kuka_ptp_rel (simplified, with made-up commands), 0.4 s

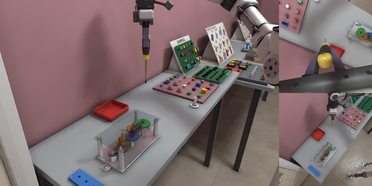R joints 29 118 -78 97 -61 99 16, 664 201 1087, -1 -2 -100, -84 55 0, 31. Torso joints 591. Base. Camera 12 692 1275, 73 -52 -44, -58 -82 1

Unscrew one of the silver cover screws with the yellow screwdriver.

PTP_REL {A1 -6.88, A2 -0.71, A3 1.57, A4 3.52, A5 0.75, A6 -0.74, A7 53.80}
GRIP(21.6)
